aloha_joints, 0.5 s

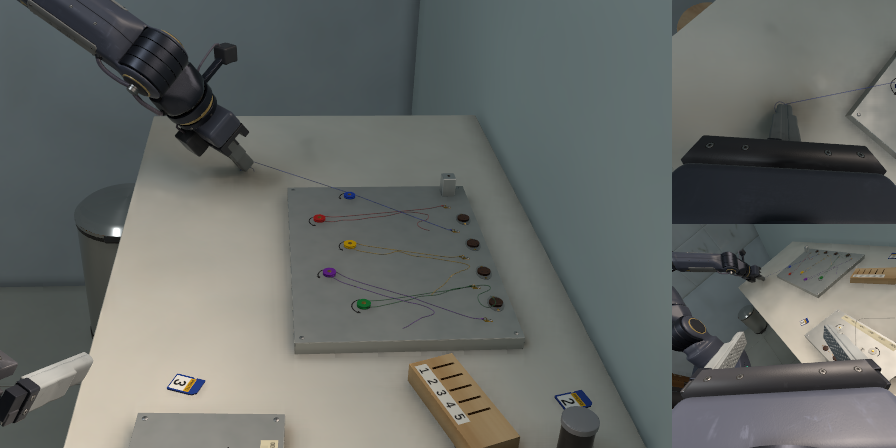R joints -6 16 -14 104 52 72 86, 438 -91 1013, 7 91 -42, 91 -23 -34, 110. L joints 96 33 70 113 78 -46 84, 390 566 822, 35 48 -80, 81 -59 0, 0. Torso joints 405. Camera 768 -530 1397, -18 84 -51, 97 22 3
[1.669, 0.571, 1.228, 1.964, 1.354, -0.805, 1.464, 0.00, -0.108, 0.276, -0.245, 1.813, 0.915, 1.264, 1.503, 1.00, 0.405]

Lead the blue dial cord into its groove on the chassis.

[1.739, 0.384, 1.435, 2.145, 1.578, -0.783, 1.406, 0.00, -0.107, 0.277, -0.245, 1.814, 0.916, 1.263, 1.502, 1.00, 0.406]
